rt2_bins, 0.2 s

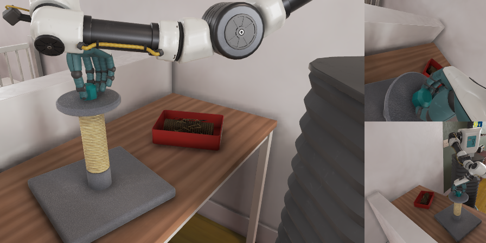R 585 -257 296, 0 -1 -100, -28 -96 1, 31, tips 14 24 124, 21 71 126, 4 68 125, -12 63 121, -28 66 109. Base. Camera 455 419 536, -12 -89 -44, -99 12 1

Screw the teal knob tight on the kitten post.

0 128 128 128 129 128 142 163 127 122 129 128 133 128 128 131 128 128 130 128 128 131 128 128 128 128
